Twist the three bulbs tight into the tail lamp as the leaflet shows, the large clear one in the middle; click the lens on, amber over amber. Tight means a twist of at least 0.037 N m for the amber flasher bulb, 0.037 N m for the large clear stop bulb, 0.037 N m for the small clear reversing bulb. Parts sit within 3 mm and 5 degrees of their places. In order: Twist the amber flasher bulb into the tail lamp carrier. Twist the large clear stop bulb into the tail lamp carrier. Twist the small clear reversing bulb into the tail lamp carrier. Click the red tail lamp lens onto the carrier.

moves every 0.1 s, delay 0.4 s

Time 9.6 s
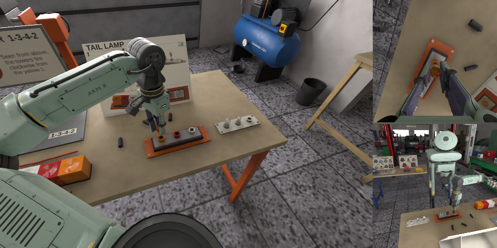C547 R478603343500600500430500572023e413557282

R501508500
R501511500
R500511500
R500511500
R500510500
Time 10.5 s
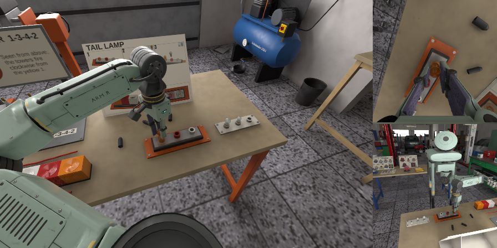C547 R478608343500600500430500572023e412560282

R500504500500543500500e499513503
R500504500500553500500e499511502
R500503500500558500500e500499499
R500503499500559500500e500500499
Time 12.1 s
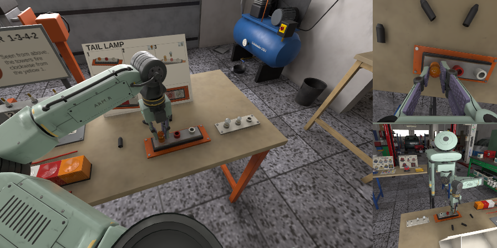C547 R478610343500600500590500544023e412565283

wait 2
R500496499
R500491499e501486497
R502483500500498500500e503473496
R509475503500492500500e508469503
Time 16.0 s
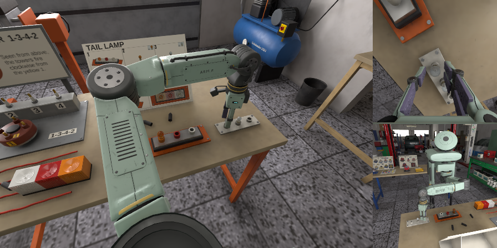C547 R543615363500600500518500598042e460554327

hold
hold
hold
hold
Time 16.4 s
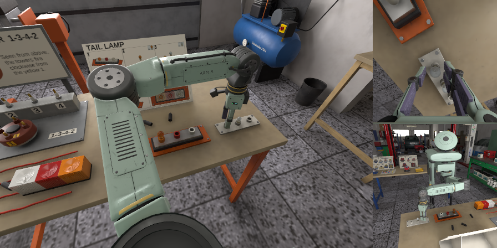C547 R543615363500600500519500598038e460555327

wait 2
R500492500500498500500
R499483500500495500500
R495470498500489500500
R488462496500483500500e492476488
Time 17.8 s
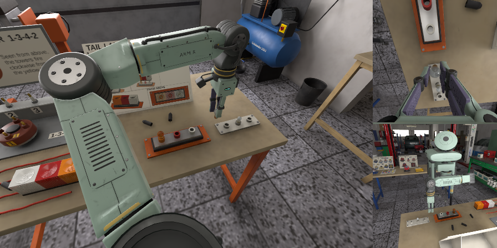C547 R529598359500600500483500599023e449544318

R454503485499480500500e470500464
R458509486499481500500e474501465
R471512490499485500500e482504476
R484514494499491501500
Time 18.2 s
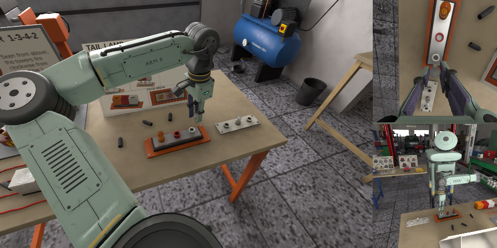C547 R508598352500600501452499587023e433547306

R494510498499496501500
R498505500
hold
R500500500500500500500
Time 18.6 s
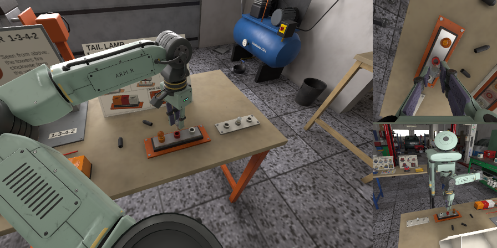C547 R493601348501600500432500573023e422547293

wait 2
R501504500
R501507500501500500500
R500510500
R500511500
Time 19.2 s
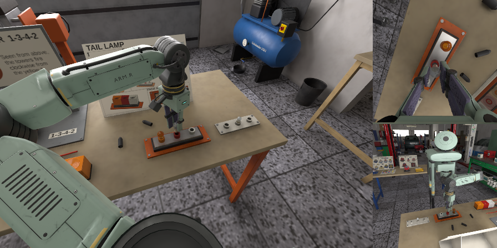C547 R492603347500600500430500572023e421549292

R500511500
R500510500
R500507500
R500505500500502500500
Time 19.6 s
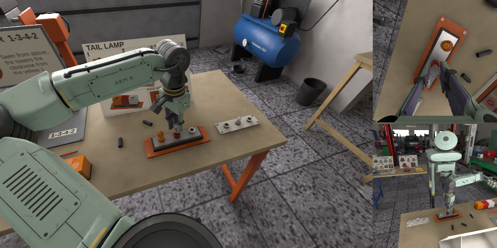C547 R492606347500600500431500572023e421550292

R500504501500513500500e500505502
R500504501500528500500e499508502
R500504501500543500500e499513504
R500504500500553500500e499516505
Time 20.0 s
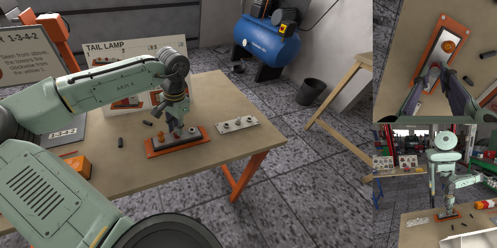C547 R492609347500600500430500572023e420552293

R501504500500557500500e498519505
R501503500500558500500e499519506
R501503500500558500500
R501503500499558500500e499518505
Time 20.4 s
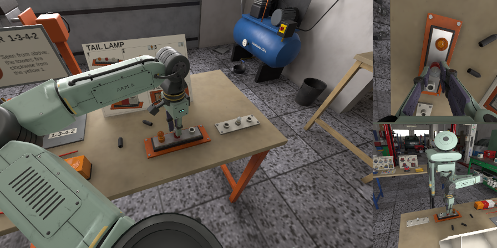C547 R492609347500600501459499591023e420554293

R501503500500553500500
R501503500500546500500e500509502
R501503499500535500500e500494498
R500502500500526500500e500487496
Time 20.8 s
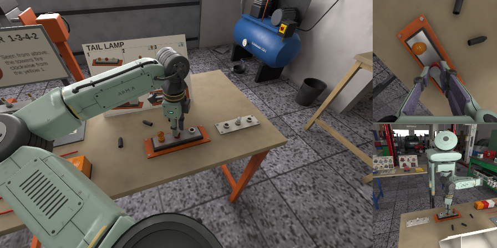C547 R492610347500600501537499593023e419562295

R500500500500515500497
R500498500
R500497500
hold
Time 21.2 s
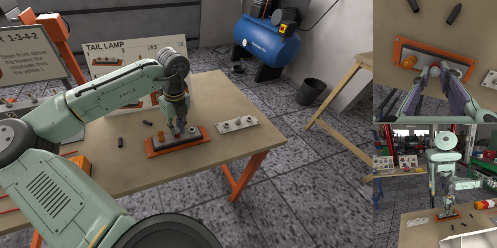C547 R492610347500600501585500553023e419564296

hold
hold
hold
R500498500500500500519
R500499500
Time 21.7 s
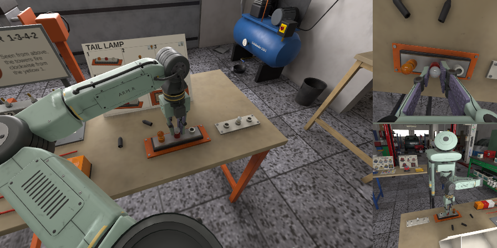C547 R492610347500600501591500541023e419562295

R500498500
R500498500
R500493500
R502486500500498500500
R509476503500492500500
R519470506500486500500e516476514
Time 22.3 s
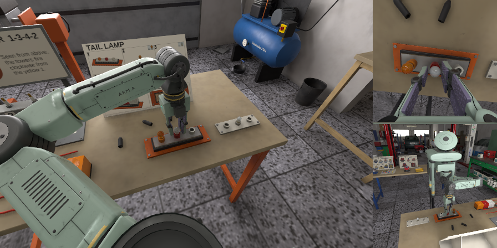C547 R492609347500600501591500541035e419562295

R533475511500483500500e524474523
R544486515500481500500e531477530
R548497516499481500500e535484533
R548501517500481500500e536487531
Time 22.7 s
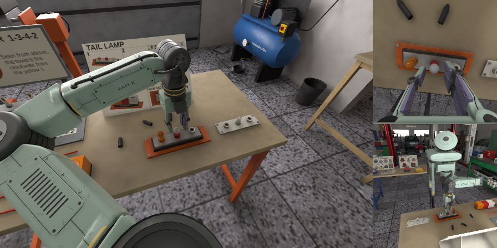C547 R494604348500600501589499545042e421559297

R549502516501482499500e538490530
R550502517501481500500e540491529
R550502517500481500500e543492527
R549502517500481499500e543494524
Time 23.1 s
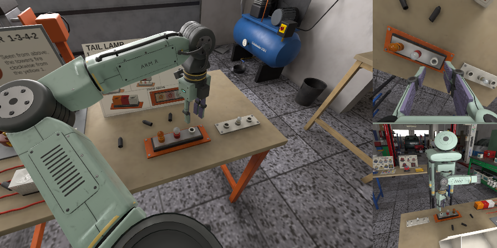C547 R507597352500600500577500564042e433550308

R550503517501481499500e543496521
R549505517501481499500e544498520
R544512515501482500500e541502517
R538518513501483500500e535505514
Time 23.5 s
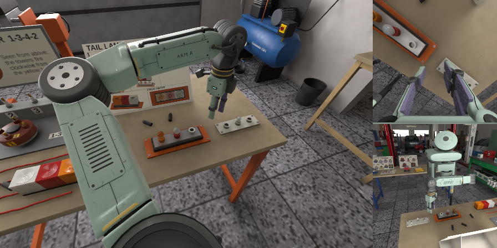C547 R530598359499600500554501584042e450546319

R524520509501488500500
R511516505501493499500
R503510502
R501505500
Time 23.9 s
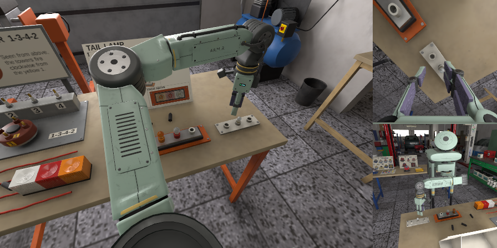C547 R550600365500600499530501595042e468545327

hold
hold
R499500500
hold
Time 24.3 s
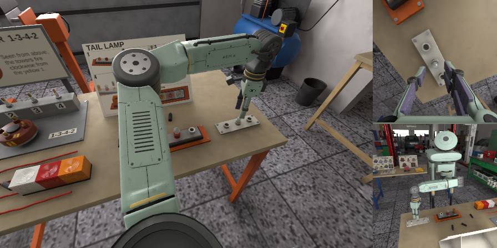C547 R557606368500600500518500598042e475548330

hold
hold
R500506500
R500513500
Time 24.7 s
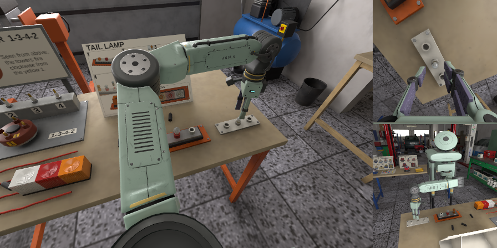C547 R556607368500600500518500598042e474548330

R500518500
R500519500
R500516500
R500512500e500503501
R500507501
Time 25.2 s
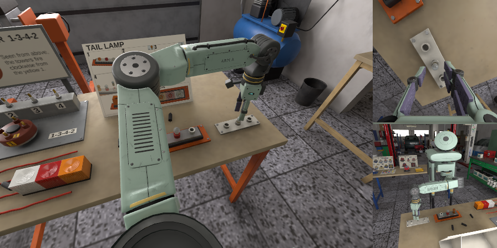C547 R556610367500600500519500598042e474549330

hold
R500500500
R500499500500500500472
hold
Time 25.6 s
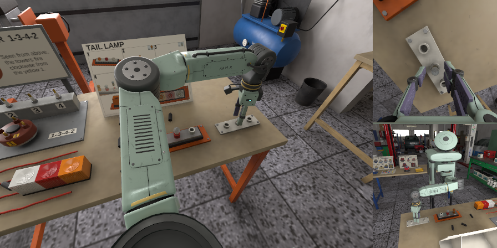C547 R556616367500600500519500598042e474552331

R500500500
hold
hold
hold
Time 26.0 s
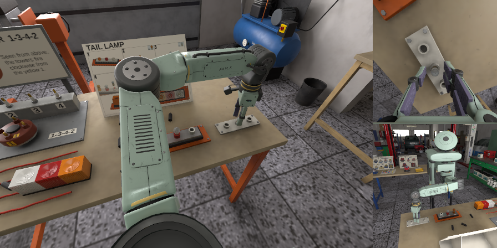C547 R556616368500600500519500598037e474552331

hold
hold
R500492500500498500497
R499483500500496500500
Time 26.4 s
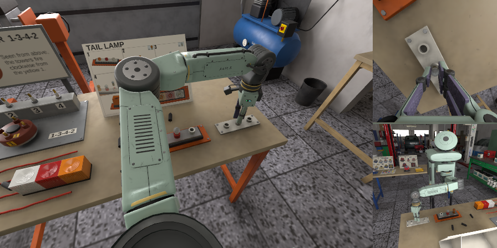C547 R556616368500600500519500598016e474552331

R495470498500490500500e498483494
R489463496500484500500e492485493
R477466492500480500500e480492491
R465476488499479500500e469493487
R457486486499479500500e461491481
R455493485500479500500e459500481
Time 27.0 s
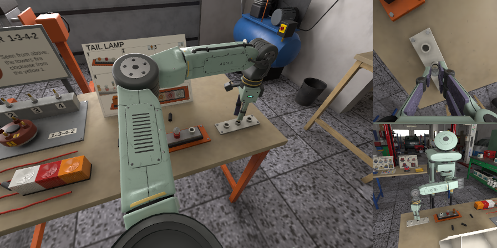C547 R556610367500600500512500599016e473549330

R454499484499479501500e458510482
R454500484499479501500e460507479
R454500484499479500500e462500474
R455500484499480500500e463497470
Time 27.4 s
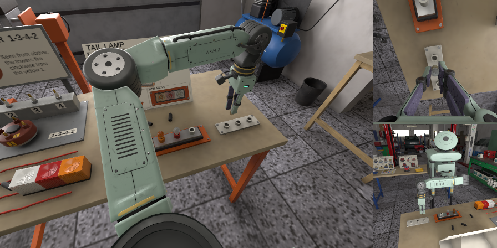C547 R545600364500600500487500599016e462545325

R454504485499480500500e465498469
R459508486499481501500e469500471
R470513490499485501500e478503479
R484514495500491500500
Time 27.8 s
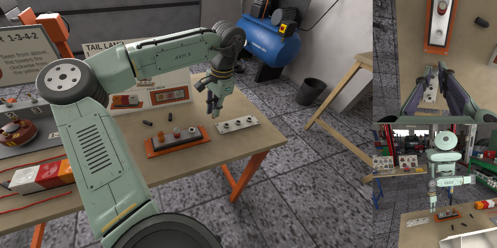C547 R525598357500600501455499589016e445547316

R494511498500495500500
hold
hold
R500500500
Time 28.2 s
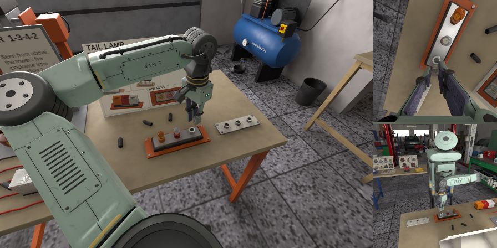C547 R508601352500600500433500575016e432547305

hold
hold
R500504500
R499508500
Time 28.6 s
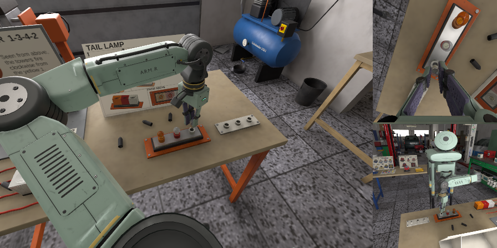C547 R507604352500600500430500571016e430548304

R499511500
R500511500
R500511500
R500510500
R500508500
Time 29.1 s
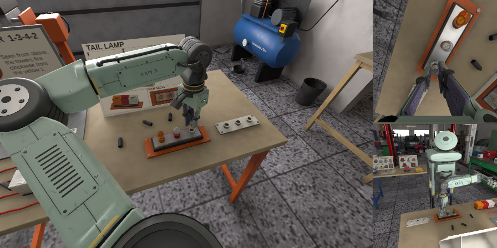C547 R506606352500600500430500572016e430548304

R500505500500502500500
R500504500500514500500e501503502
R500504500499528500500e500507503
R500504500499542500500e499512504
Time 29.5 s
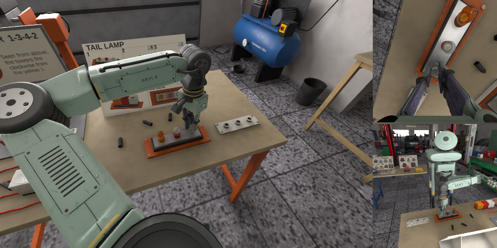C547 R506610352500600500430500572016e429551304

R500504500500553500500e499517505
R500504500500557500500e499518505
R500503500500560500500e499519505
R500503500499560500500
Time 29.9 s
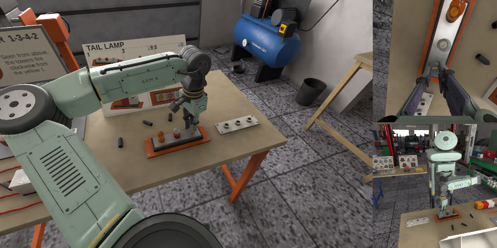C547 R506610352500600500451500587016e429552305

R500503500499558500500e501515505
R500503500500552500500
R500503499500545500500
R500503499500535500500e499508501
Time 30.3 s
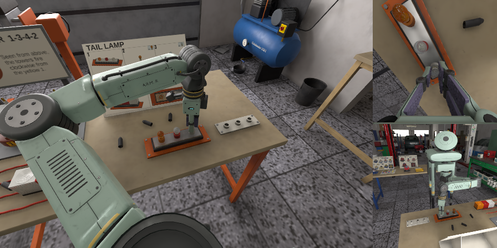C547 R506610352500600500528500596016e429559306

R500502500499526500500
R500500500499515500500
R500498500500506500500
R500497500
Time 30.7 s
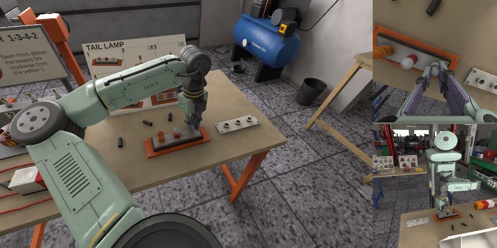C547 R506610352500600500582500557016e429564308

hold
hold
R500498500500500500527
R500499500
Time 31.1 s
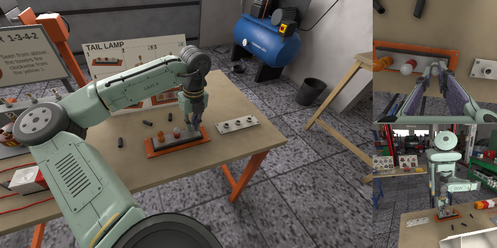C547 R506611352500600500591500542015e429565308

R500499500
R500498500
R500491500500499500500
R498483499501497501500e500479495
R489473496503491502500e495462483
